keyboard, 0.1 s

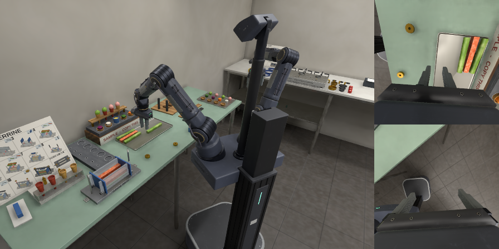R 502 573 1571, 0 100 0, 90 0 44, 110. L -246 753 1251, 1 100 0, -83 1 56, 29. Base. Camera 888, 2 50 86, 100 -3 0

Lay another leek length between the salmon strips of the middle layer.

L> d6 f4 w22
